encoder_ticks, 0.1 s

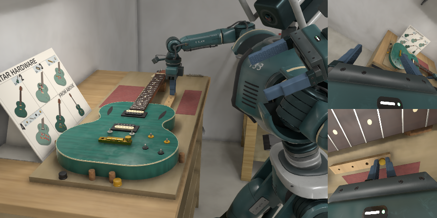R joints 68 97 -78 103 -90 81 16, 330 -530 51, 0 -1 -100, -18 -98 1, 18. L joints 115 117 -25 138 128 -95 -133, 180 348 411, 89 -7 -46, 5 -97 24, 110. Torso joints 381. Base. Camera 357 994 616, 1 -92 -39, -100 -1 1
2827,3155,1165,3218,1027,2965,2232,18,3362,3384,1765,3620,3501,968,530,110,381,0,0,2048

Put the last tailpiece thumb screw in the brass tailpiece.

2834,3158,1177,3221,1030,2983,2232,0,3363,3385,1764,3620,3502,968,530,110,381,0,0,2048
